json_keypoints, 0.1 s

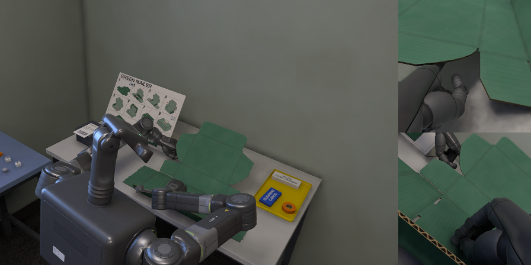R 489 86 14, 39 12 -91, 88 26 41, 0, tips 15 54 118, 26 47 125, 3 47 122, -10 42 59, -21 41 54. L 681 253 11, 13 -24 -96, -45 85 -27, 0, tips 32 -83 87, 28 -144 96, 6 -36 68, -9 -30 66, -19 -29 67. Base. Camera -412 -587 1016, 72 47 -52, 60 -80 10
{"right": {"points": [442.7, 71.7, 123.9, 480.6, 83.6, 10.3, 498.1, 88.8, 18.4], "thumb": [15.4, 53.6, 117.7], "index": [26.3, 47.0, 124.6], "middle": [3.4, 46.8, 122.1], "ring": [-9.8, 42.1, 59.0], "little": [-21.5, 40.8, 53.5]}, "left": {"points": [664.8, 281.5, 126.0, 676.1, 261.3, 7.8, 685.1, 244.3, 13.3], "thumb": [32.0, -83.2, 87.3], "index": [27.9, -143.8, 95.6], "middle": [5.6, -35.7, 67.9], "ring": [-8.7, -29.7, 65.8], "little": [-18.5, -28.8, 66.8]}, "base": [0.0, 0.0, 0.000]}

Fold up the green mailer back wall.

{"right": {"points": [442.7, 70.4, 113.4, 478.5, 81.3, -1.0, 496.2, 86.5, 6.8], "thumb": [18.4, 67.6, 110.7], "index": [20.8, 37.0, 118.9], "middle": [4.4, 37.8, 118.1], "ring": [-9.8, 43.1, 56.0], "little": [-21.4, 41.8, 51.7]}, "left": {"points": [665.2, 281.1, 125.3, 676.3, 260.9, 7.1, 685.3, 243.9, 12.6], "thumb": [32.0, -83.2, 87.0], "index": [26.9, -141.8, 98.6], "middle": [5.6, -38.7, 65.9], "ring": [-9.6, -31.1, 64.6], "little": [-17.5, -30.8, 63.8]}, "base": [-0.1, -0.1, 0.000]}
